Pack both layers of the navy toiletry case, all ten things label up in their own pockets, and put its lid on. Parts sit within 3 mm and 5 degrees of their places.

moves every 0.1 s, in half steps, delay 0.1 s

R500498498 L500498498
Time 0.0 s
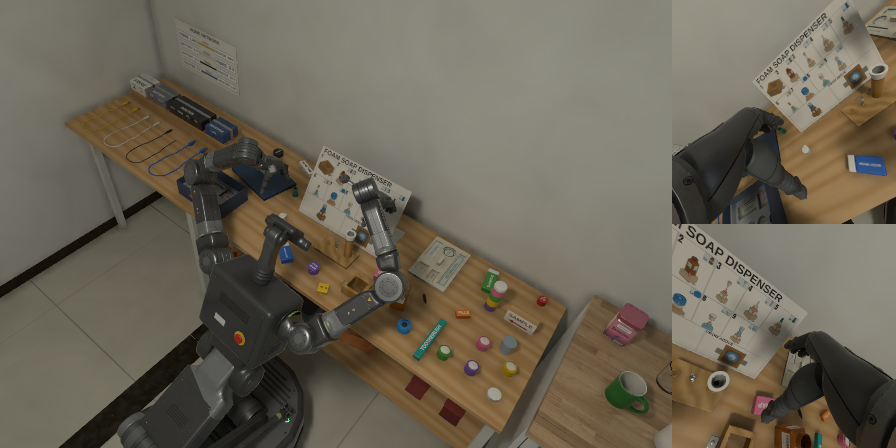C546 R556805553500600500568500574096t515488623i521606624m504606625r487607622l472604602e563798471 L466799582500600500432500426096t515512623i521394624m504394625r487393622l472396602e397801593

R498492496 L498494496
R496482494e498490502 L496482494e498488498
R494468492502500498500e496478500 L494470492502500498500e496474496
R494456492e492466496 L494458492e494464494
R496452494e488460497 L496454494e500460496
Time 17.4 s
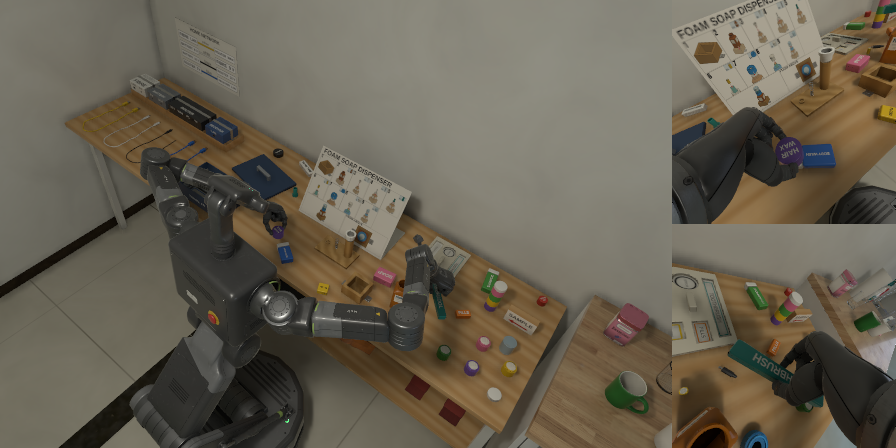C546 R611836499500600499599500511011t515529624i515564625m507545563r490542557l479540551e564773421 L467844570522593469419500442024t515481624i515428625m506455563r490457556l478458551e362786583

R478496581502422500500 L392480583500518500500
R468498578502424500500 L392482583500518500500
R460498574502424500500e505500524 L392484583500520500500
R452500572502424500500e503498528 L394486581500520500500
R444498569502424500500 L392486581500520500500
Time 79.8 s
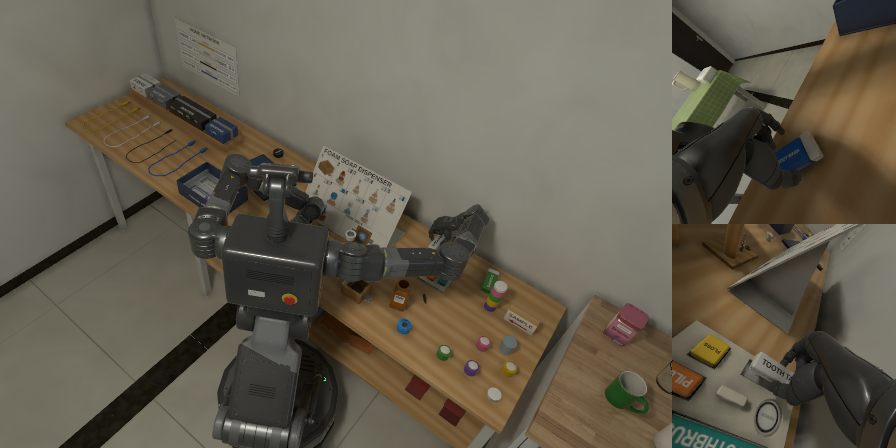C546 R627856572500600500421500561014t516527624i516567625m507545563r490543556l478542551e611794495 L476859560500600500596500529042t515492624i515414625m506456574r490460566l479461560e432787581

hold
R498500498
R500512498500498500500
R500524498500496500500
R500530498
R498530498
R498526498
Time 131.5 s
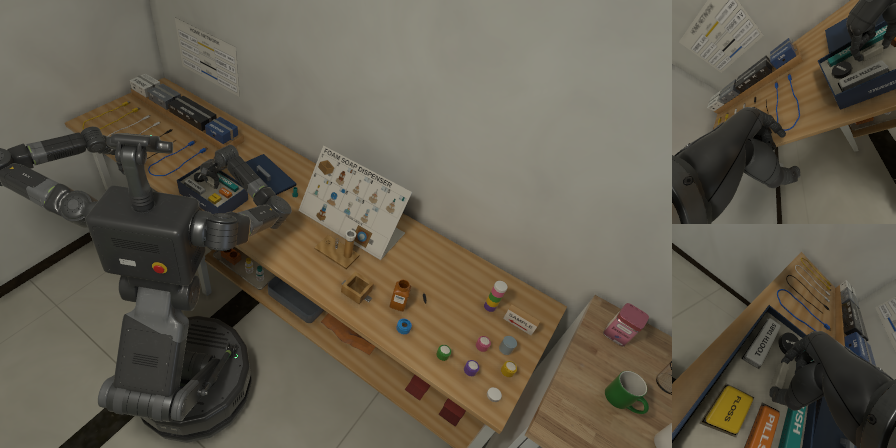C546 R395852637500600500422500562025t515519624i515572625m506545563r489542556l478541551e466824570 L318829629500600500460500408034t515487625i515419625m506456574r490459566l479461560e246775558

R498508504
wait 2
R498504502t500512498i501489498
Rt500503500i500497500
Rt500499500i500501500
R500502504t500499500i500501500
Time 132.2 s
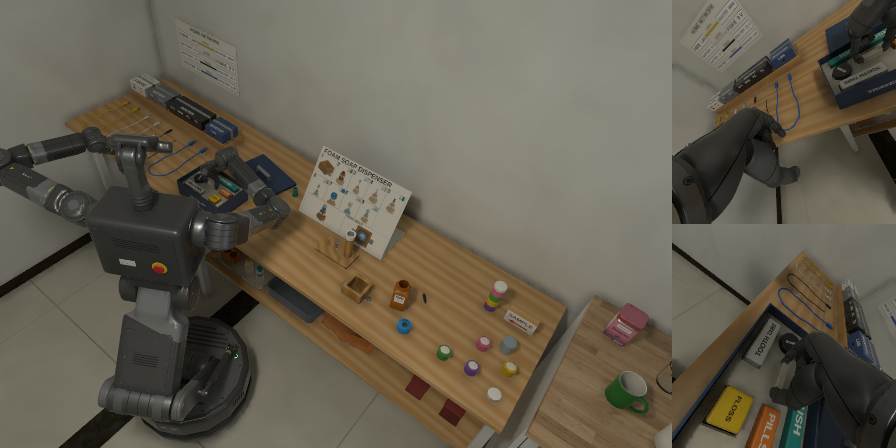C546 R395854637500600500422500562027t514517625i514573626m506545563r489542556l478541551e466824570 L318829629500600500460500408034t515487625i515419625m506456574r490459566l479461560e246775558

R500500504t500499500i500502500
Rt500498500i500502500
Rt500494500i500507500m500499503r500499502l500499501
Rm500500506r500499504l500499504
R498500502t501498500i501505500m500500506l500499503
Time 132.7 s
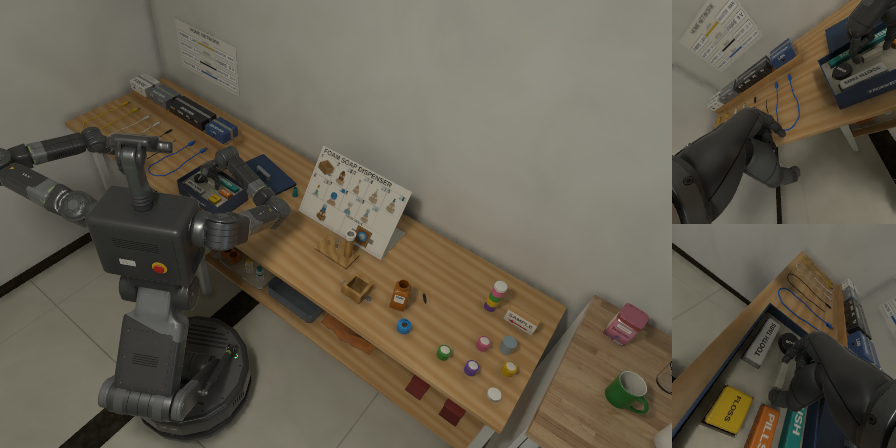C546 R395854637500600499422500562035t514512625i514580626m506544566r490541558l478541553e466824570 L318829629500600500460500408034t515487625i515419625m506456574r490459566l479461560e246775558

Rm500500506r500499506l501499505
R498498502m500499505l501499504
R498480502m500499504r500499505l501499504
R500458502500502500500r500500502
R508442508500508500500r500500501
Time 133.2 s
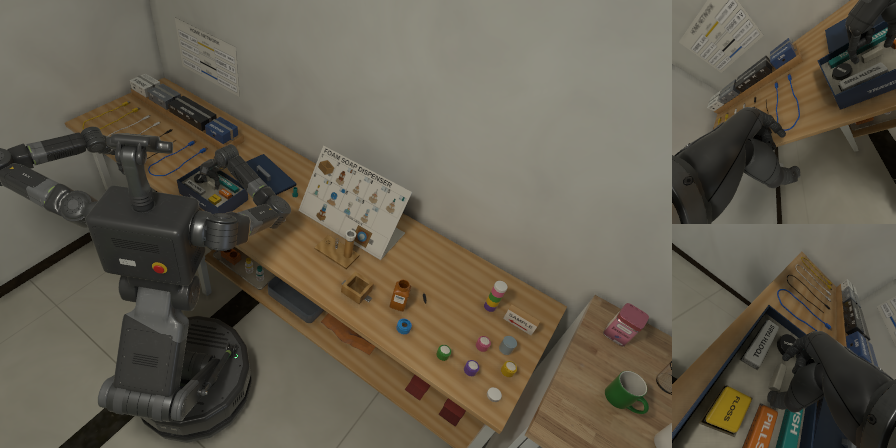C546 R395849637500600500422500563036t515512625i515582626m506543574r490540565l479539559e466823571 L318829629500600500460500408034t515487625i515419625m506456574r490459566l479461560e246775558

R519438515500520500500
R540452532500542500500
R562474547498564500500t500503500i500497500
R575494556498576500500t500505500i500495500
R577504558500578498500
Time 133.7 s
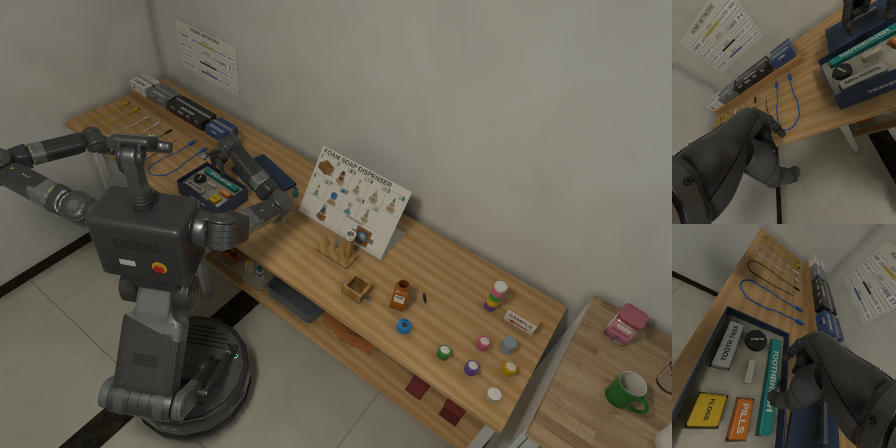C546 R405839644499600499448500586033t515513625i515580626m506543574r490540566l479539559e469818572 L318829629500600500460500408034t515487625i515419625m506456574r490459566l479461560e246775558

R575512558500578498500t500504500i500495500e502494502
R573516558500580498500t500504500i500495500e494494506
R575522558500580498500t500504500e486496509
R575524558502580498500t500502500i500497500e477496515
R575526556500578498500t500507499i500492499m500500499r500500499l500500499
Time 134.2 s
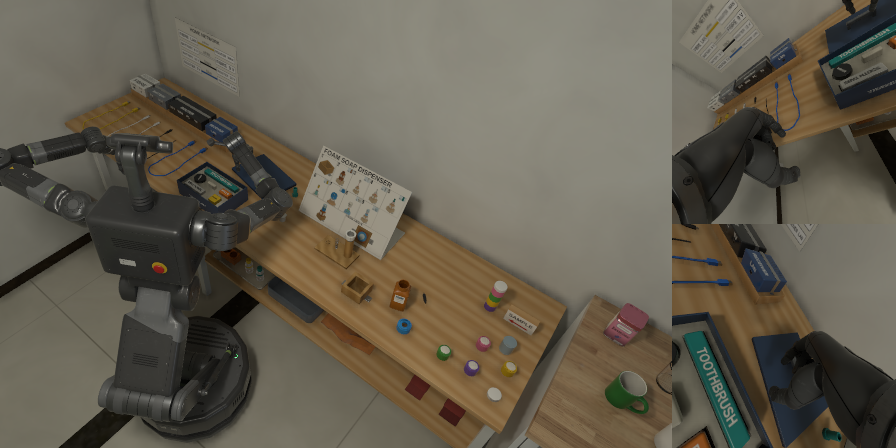C546 R427843660499600500523501597023t515520625i515573626m506543574r490540566l479539559e466816575 L318829629500600500460500408034t515487625i515419625m506456574r490459566l479461560e246775558

R573530556500578498500t500502500i500498500m500500501r500500501l500500501
R569536554500574498500i500502500m500500501r500500501l500500501
R562542549500566498500
R542544534500546498500
R519536517500524498500t500499500
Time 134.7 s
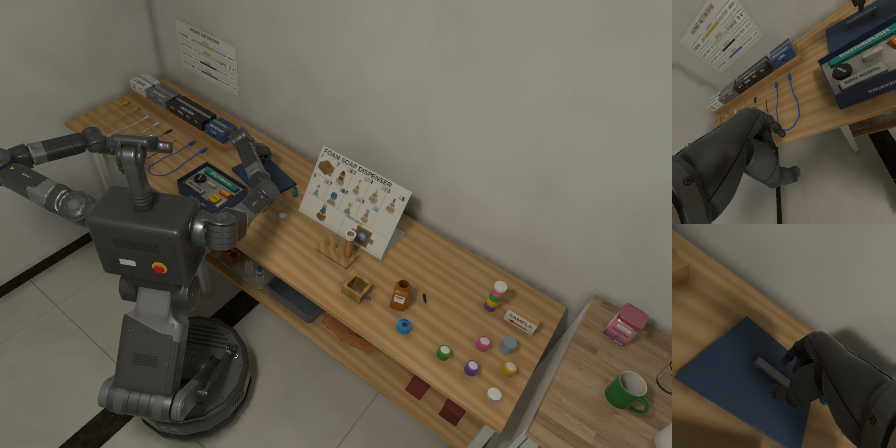C546 R444852672499600500574501567021t515522625i515572625m506543574r490540566l478539560e453813582 L318829629500600500460500408034t515487625i515419625m506456574r490459566l479461560e246775558

R506524506
hold
hold
R498502504
hold
hold
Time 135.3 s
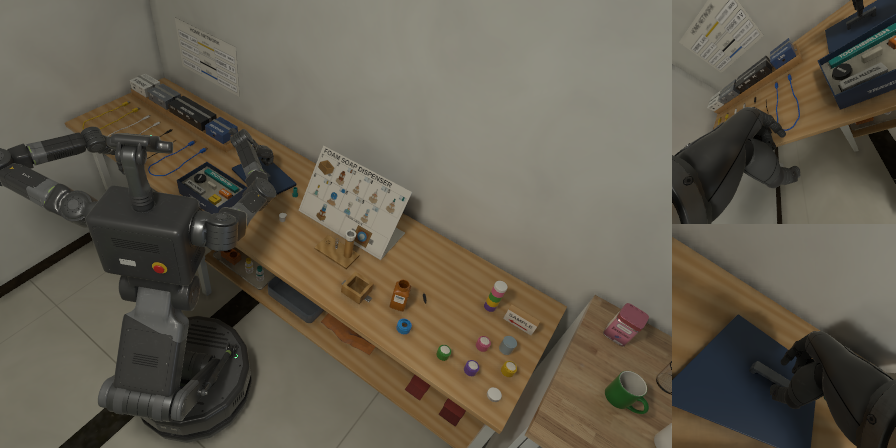C546 R445855672500600500577500564022t515521625i515572625m506543574r490540566l478539560e451813582 L318829629500600500460500408034t515487625i515419625m506456574r490459566l479461560e246775558

hold
R502514500t500503500i500498500
R504526500502500500500t500507499i500493499m500500498r500500498l501500499
R504532500t500505500i500495500m500501500r501500500l501500500
R500528502t500504500i500496500
R498518502t500503500i500497500m500500501r500500501
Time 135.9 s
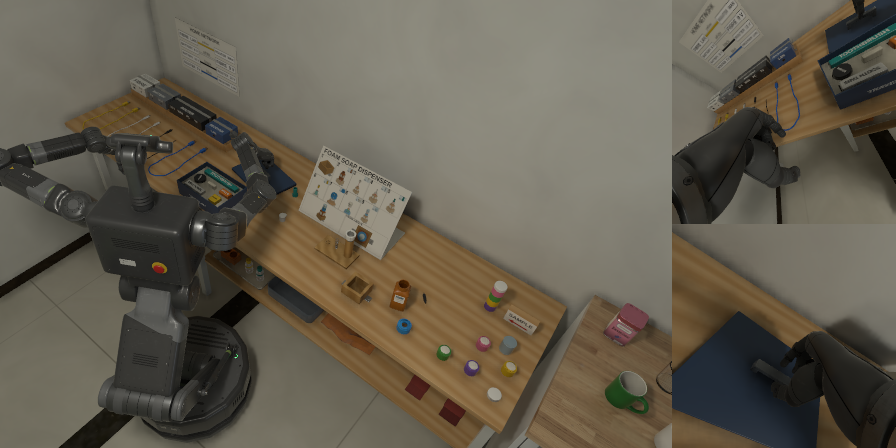C546 R446859672500600501577500564014t515526624i516567625m506543573r490540565l479539559e452815581 L318829629500600500460500408034t515487625i515419625m506456574r490459566l479461560e246775558

Rt500504500i500496500
Rt500504500i500496500
Rt500504500i500496500
Rt500504500i500495500
Rt499504500i500495500
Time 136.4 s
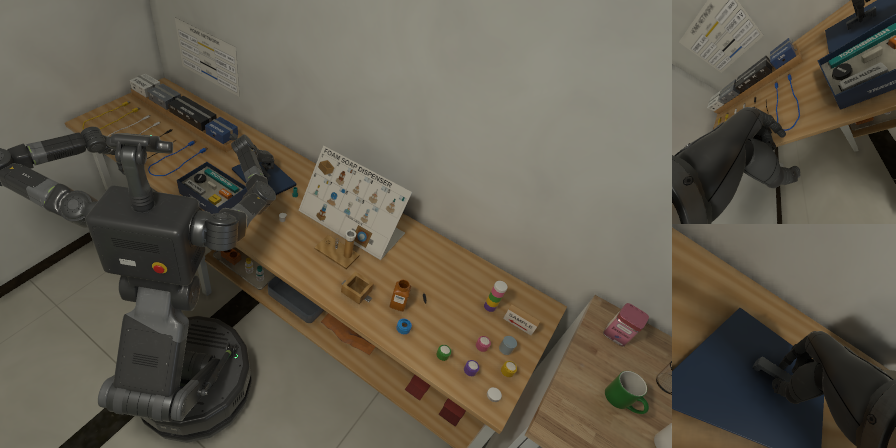C546 R446861672500600501577500564006t516532624i516562625m506543574r490540566l479539560e451816581 L318829629500600500460500408034t515487625i515419625m506456574r490459566l479461560e246775558

Rt500501500i500498500
Rt500507497i501492497m500500499r500500498l500500499
Rt501514495i502486495m500500497r500500497l500500497
Rt502517494i503484494r500500497l501500497
R500498504m500500497r500500497l501500497
R500482504i503484494m500500497r500500497l501501497
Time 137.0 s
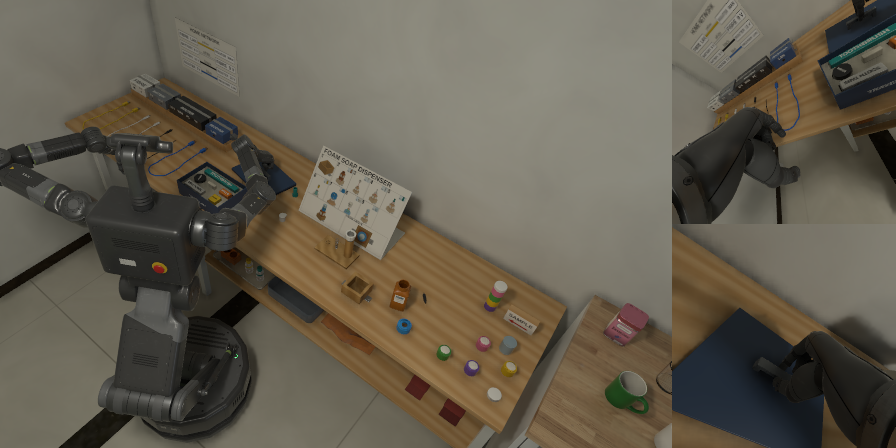C546 R446862672500600501577500564003t515534624i516559625m506544572r490540563l479539557e451816581 L318829629500600500460500408034t515487625i515419625m506456574r490459566l479461560e246775558

R498458502m500500497r500500497
R494434500m500500497r500500497l500500498
R492418498m500500497r500500497l500500498e518466507
R484408493
R475412485498496500500m500500497r500501498l500501498
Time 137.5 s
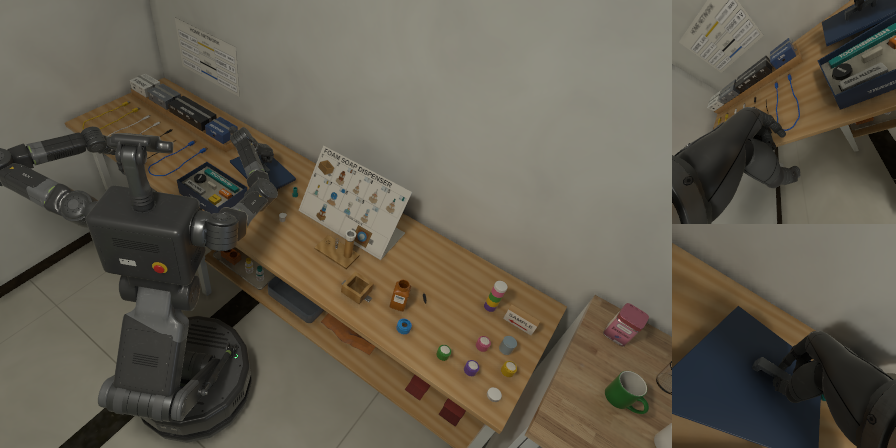C546 R445847671500600501577500564003t515534624i516559625m507544567r490540559l479540553e454810582 L318828629500600500460500408034t515487625i515419625m506456574r490459566l479461560e246775558

R459424472498494500500
R448432461498492500500
R432454450498492500500m500501498r499501499l500501499
R423472442498490500500e504510496
R417492438498490500500e508506496
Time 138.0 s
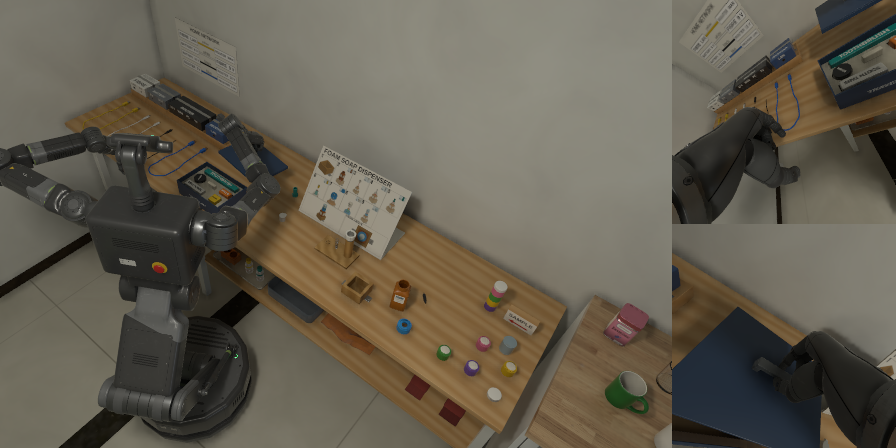C546 R432830661500600501573500569003t515534624i516559625m507545564r490541557l478541551e455809582 L318829629500600500460500408034t515487625i515419625m506456574r490459566l479461560e246775558

R415504436498490500500r500502499e504506496
R415512436498490500500e502498500
R413518437498488500500e502486502
R419524440498490500500e504474506
R429528448498490500500e502472508
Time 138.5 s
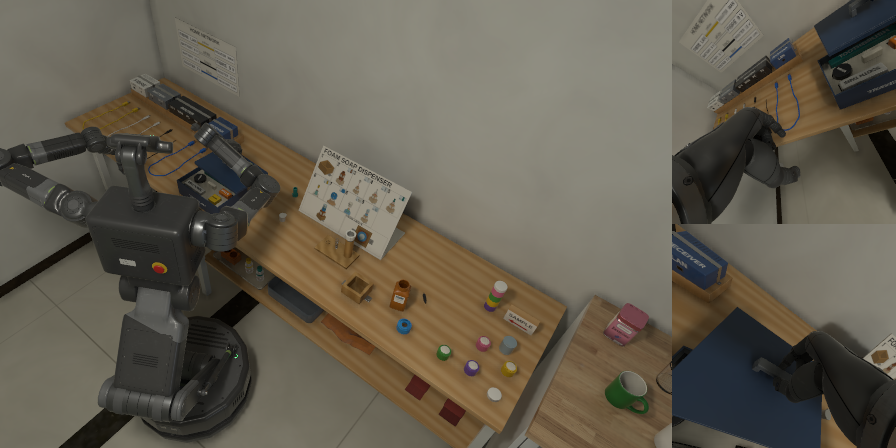C546 R411832644500600501566499576003t515534624i516559625m507545563r490543556l478541551e456807583 L318828629500600500460500408034t515487625i515419625m506456574r490459566l479461560e246775558

R452534465e504478506
R475530485e506484502
R490520495e506490500
hold
hold
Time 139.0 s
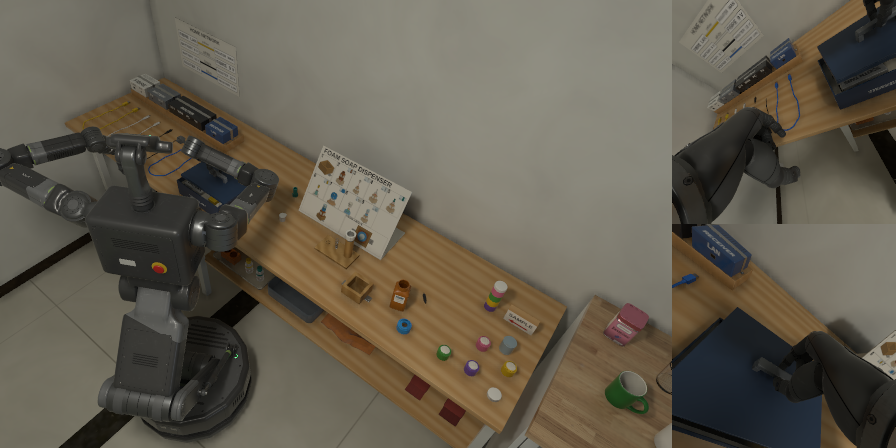C546 R402838637500600500563500578003t515534624i516559625m507545563r490543556l478541551e456803584 L318829629500600500460500408034t515487625i515419625m506456574r490459566l479461560e246775559

hold
hold
hold
R494502504498500502500
R490504503e500490502
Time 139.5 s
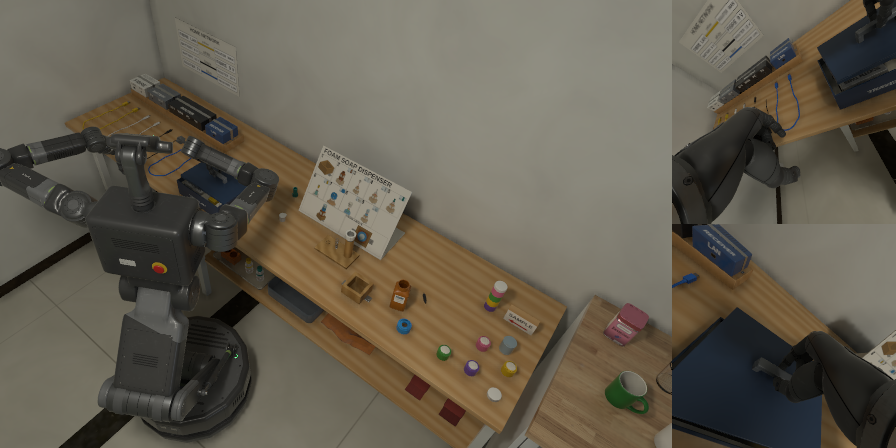C546 R402838637500600500563500578003t515534624i516559625m507545563r490543556l478541551e456803584 L318829629500600500460500408034t515487625i515419625m506456574r490459566l479461560e246775558

R488506503e502484502
R490504503500500502500e502486502
R488504501e500488502
R488504501498500502500t503516495e498488504
R488504503498500502500e498486504
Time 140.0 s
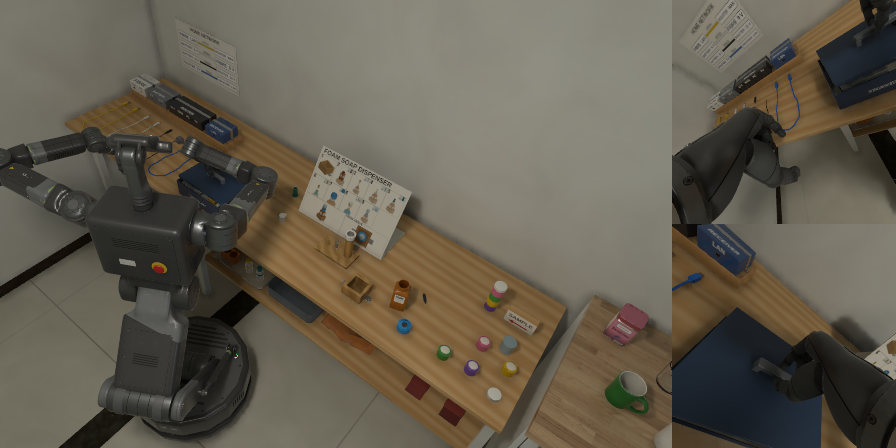C546 R400840637498600499563502578003t515534624i516559625m507545563r490543556l478541551e455801585 L318829629500600500460500408034t515487625i515419625m506456574r490459566l479461560e246775558

R488506503e498488504
R490504503500502502500e500486502
R490506501498502502500e498488502
R488504503e498486502
R488504501e496486504
